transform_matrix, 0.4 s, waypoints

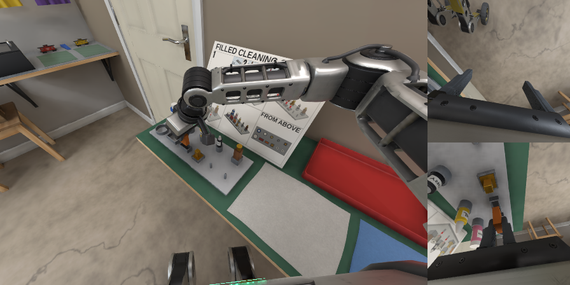R 456 63 83, 30 30 -90, -69 72 1, 14. L 273 419 206, 0 0 -100, 0 100 0, 110. Base. Head -5 48. Camera 119 -7 414, 67 -6 -74, -9 -100 0
right matrix: -0.653 -0.695 0.302 0.456 -0.626 0.719 0.301 0.063 -0.427 0.008 -0.904 0.083; gripper: 0.014
left matrix: -1.000 0.001 0.000 0.273 0.001 1.000 0.000 0.419 0.000 0.000 -1.000 0.206; gripper: 0.110
base: 0.000 0.000 0.000
head: -0.086 0.837

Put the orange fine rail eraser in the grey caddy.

right matrix: -0.653 -0.695 0.302 0.457 -0.626 0.719 0.301 0.062 -0.427 0.007 -0.904 0.072; gripper: 0.009
left matrix: -1.000 0.001 0.000 0.273 0.001 1.000 0.000 0.419 0.000 0.000 -1.000 0.205
